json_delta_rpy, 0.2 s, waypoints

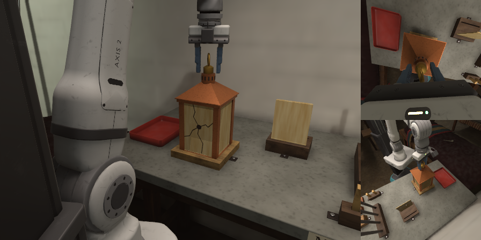R 515 -169 999, 0 0 -100, -11 -99 0, 48. Camera -267 -188 1137, 92 12 -36, 13 -99 -1

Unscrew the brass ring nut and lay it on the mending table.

{"arm": {"position": {"x": -0.5, "y": -0.8, "z": -0.2}, "grip": 0.07}}
